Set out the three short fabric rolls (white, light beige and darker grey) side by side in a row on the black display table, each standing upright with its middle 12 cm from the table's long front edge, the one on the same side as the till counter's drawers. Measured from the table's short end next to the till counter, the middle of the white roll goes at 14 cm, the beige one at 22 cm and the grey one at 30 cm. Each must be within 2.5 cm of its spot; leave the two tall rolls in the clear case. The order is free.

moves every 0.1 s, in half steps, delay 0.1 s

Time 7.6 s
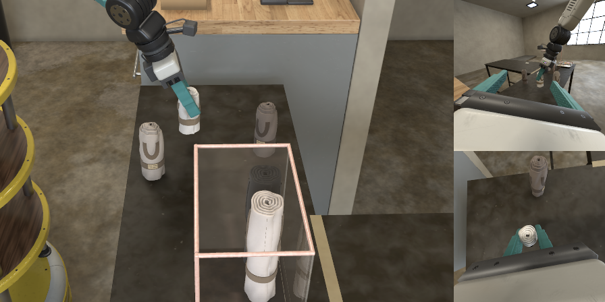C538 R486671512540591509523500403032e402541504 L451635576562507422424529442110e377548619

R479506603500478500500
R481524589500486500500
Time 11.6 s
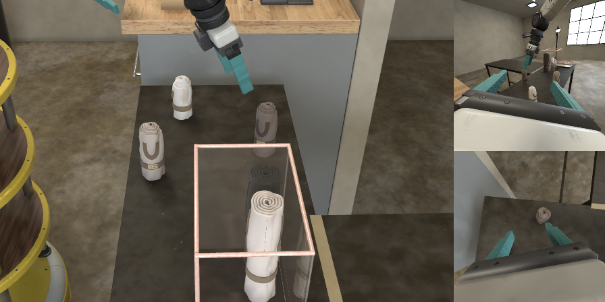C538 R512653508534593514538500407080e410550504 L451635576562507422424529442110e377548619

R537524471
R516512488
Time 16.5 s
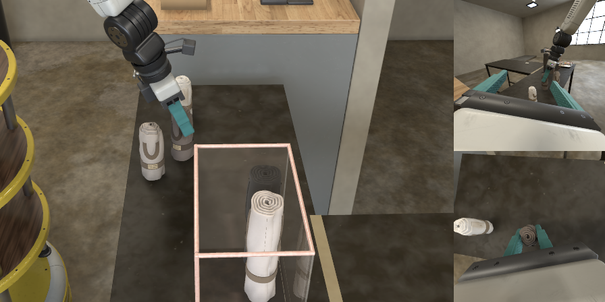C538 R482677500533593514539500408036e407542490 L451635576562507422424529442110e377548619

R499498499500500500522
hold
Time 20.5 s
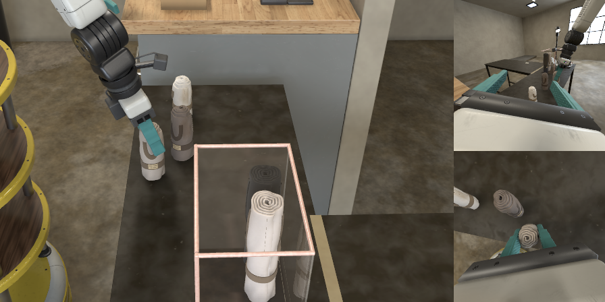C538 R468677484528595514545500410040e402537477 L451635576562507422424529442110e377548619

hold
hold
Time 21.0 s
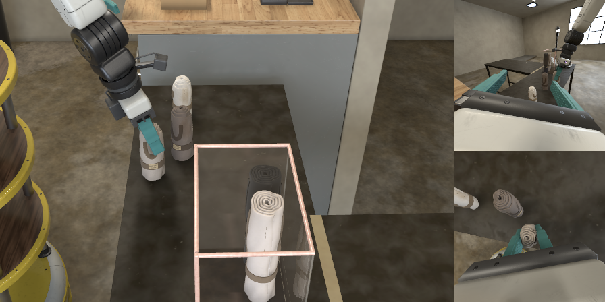C538 R468677483528595514544500410032e402537477 L451635576562507422424529442110e377548619

R484444521500496500500
R468448550500488500500
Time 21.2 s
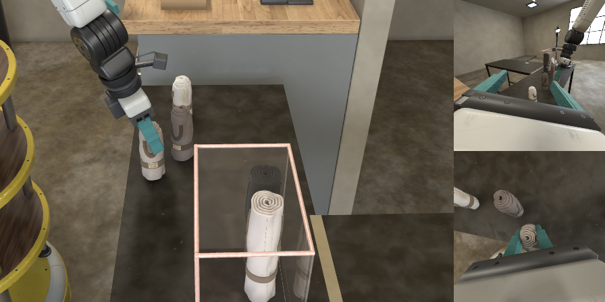C538 R467675484528595514544500410032e400536479 L451635576562507422424529442110e377548619

R454466574500478500500
R452482588500472500500
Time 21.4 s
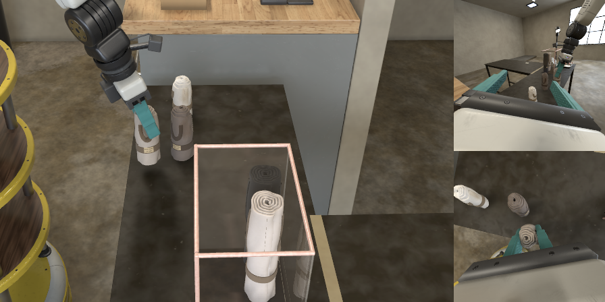C538 R464669489527595515548500412032e395531482 L451635576562507422424529442110e377548619

R460494594500468500500
R503500589500466500500e514512529
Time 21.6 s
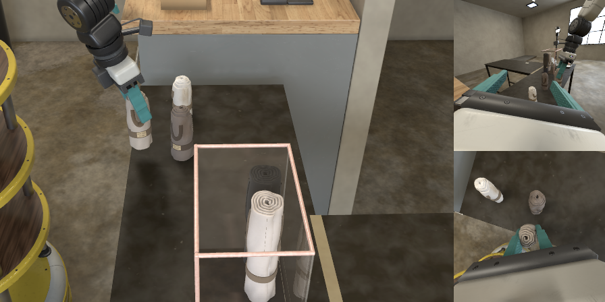C538 R459667499526595518557500418032e391529485 L451635576562507422424529442110e377548619

R547500576500466500500
R577502555501470501500
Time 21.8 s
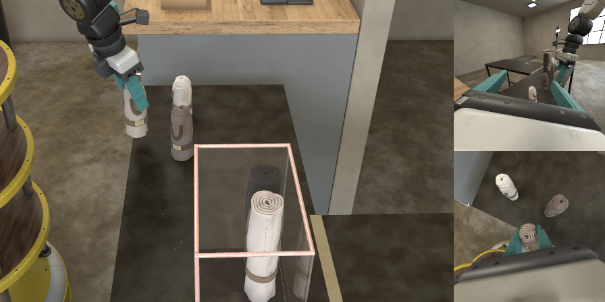C538 R458667509523595521568500426032e392530488 L451635576562507422424529442110e377548619

R589506536501474501500
R579524523501480499500
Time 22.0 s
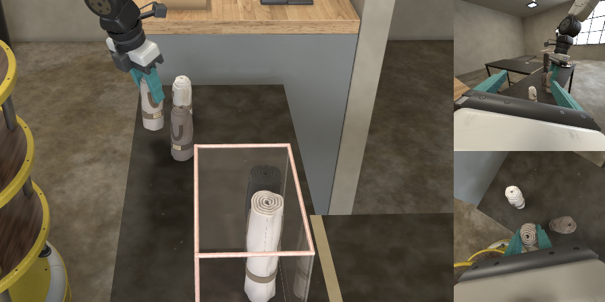C538 R467667516520595523576500435032e397534492 L451635576562507422424529442110e377548619

R560540517501488499500
R536542508501496499500
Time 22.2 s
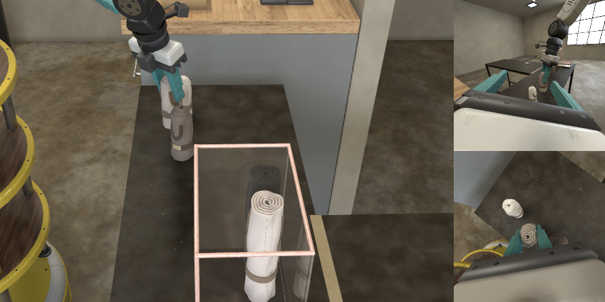C538 R476670519517595525581500441032e403540495 L451635576562507422424529442110e377548619

R511534502
R501518499
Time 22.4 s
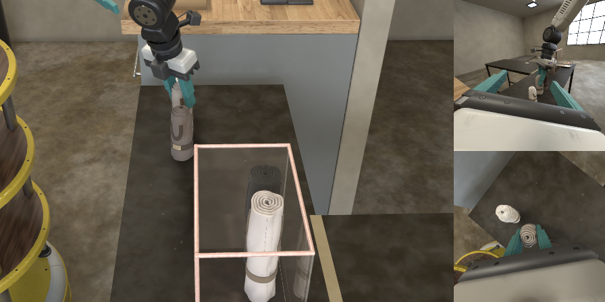C538 R481675520517595525582501443032e408545496 L451635576562507422424529442110e377548619

hold
hold
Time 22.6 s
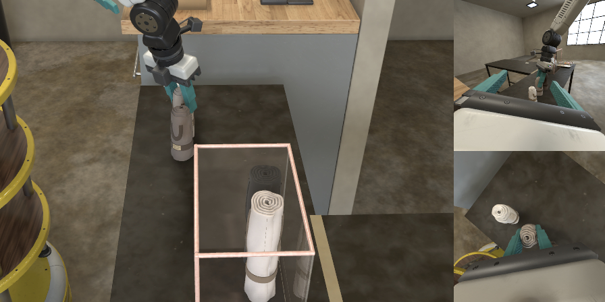C538 R481677521517595526582500443032e410547495 L451635576562507422424529442110e377548619

hold
R497498497500500500540
R497498497500500500540
R499498499500500500540
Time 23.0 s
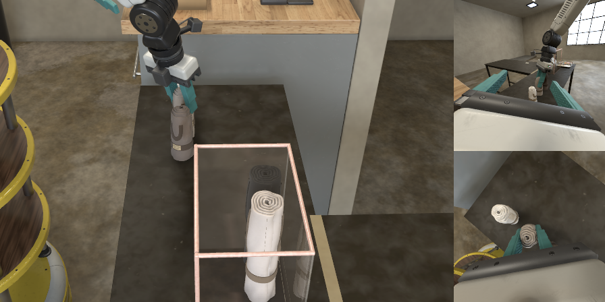C538 R481677520517595526582500443032e410547495 L451635576562507422424529442110e377548619

R499498499501500499540
R499498499501500499529
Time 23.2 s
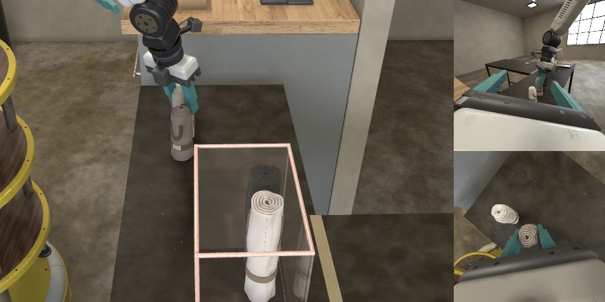C538 R481677520517595526582500443051e410547495 L451635576562507422424529442110e377548619

R497498497500500500500
hold
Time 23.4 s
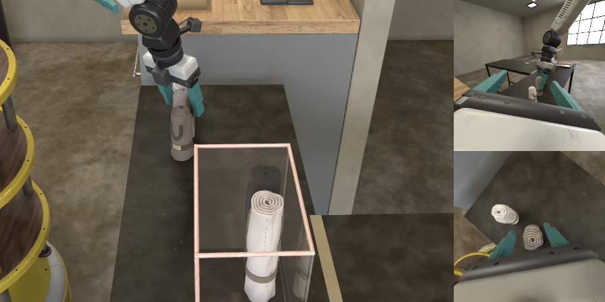C538 R481677520518595526582500443072e410547495 L451635576562507422424529442110e377548619

hold
R499488499
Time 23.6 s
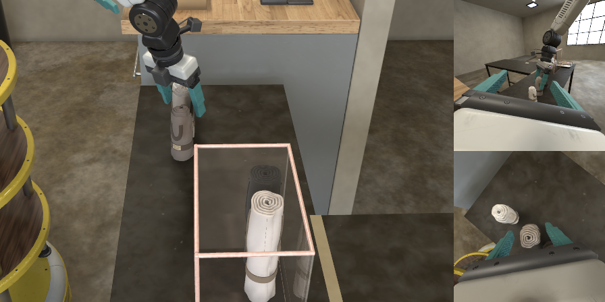C538 R481677520518595526582500443080e410547495 L451635576562507422424529442110e377548619

R499454499
R497422497
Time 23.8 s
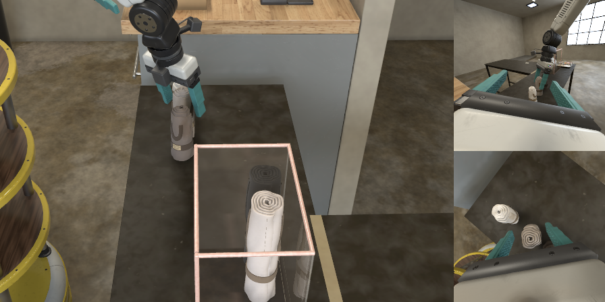C538 R481676520518595526582500443080e409546495 L451635576562507422424529442110e377548619

R494404497
R490400496
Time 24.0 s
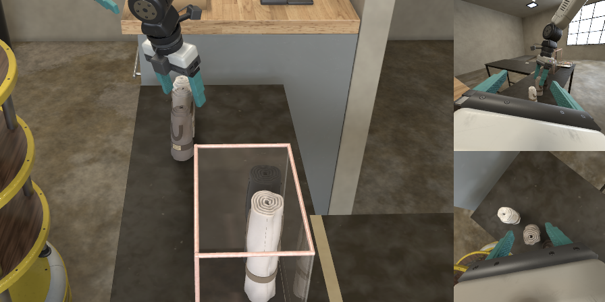C538 R481668520518595526582500443080e405542495 L451635576562507422424529442110e377548619

R477402493
R461412489
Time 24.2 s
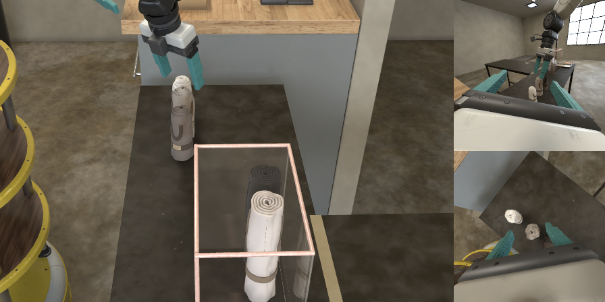C538 R480657520518595526582500443080e399536495 L451635576562507422424529442110e377548619

R450432487
R451456485
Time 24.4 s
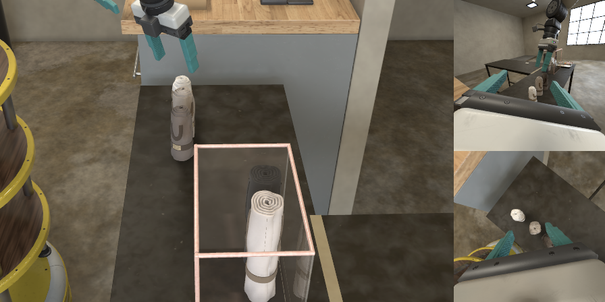C538 R476647519518595526582500443080e392530494 L451635576562507422424529442110e377548619

R471480490
hold
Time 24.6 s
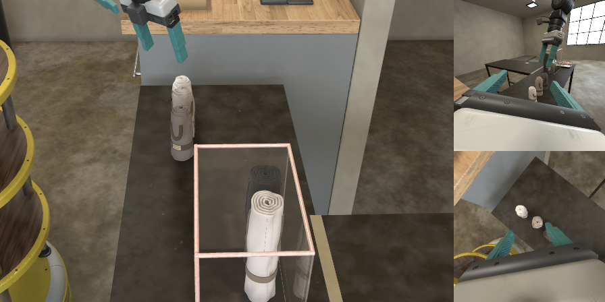C538 R471642518518595526582500443080e386526492 L451635576562507422424529442110e377548619

hold
R499498499
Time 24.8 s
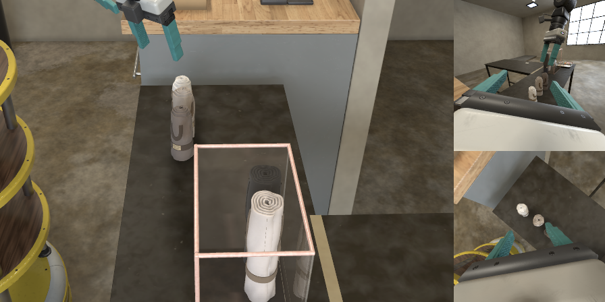C538 R470641517518595526582500443080e385526491 L451635576562507422424529442110e377548619

hold
hold
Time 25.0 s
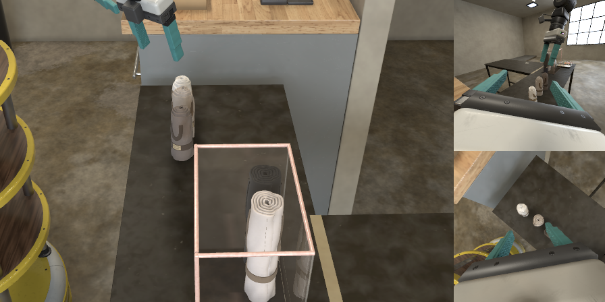C538 R470641517518595526582500443080e385526492 L451635576562507422424529442110e377548619

hold
R497498497
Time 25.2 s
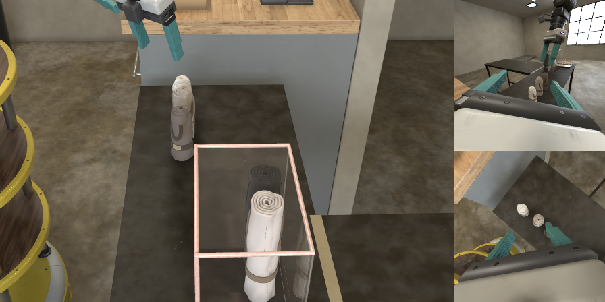C538 R470641517518595526582500443080e385526492 L451635576562507422424529442110e377548619

hold
hold
